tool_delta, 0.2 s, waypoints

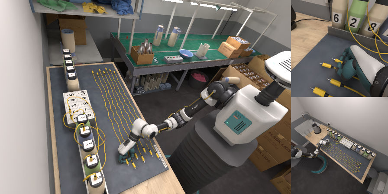R 77 861 343, 22 88 -43, -89 -1 -46, 0, tips 19 38 104, 18 59 106, 7 44 64, -10 41 58, -21 40 52. Base. Camera 870, 15 68 71, 98 -21 0

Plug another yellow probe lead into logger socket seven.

R509502486501500500500t501511494i502489494m500501498r499501498l500501499 B500500500
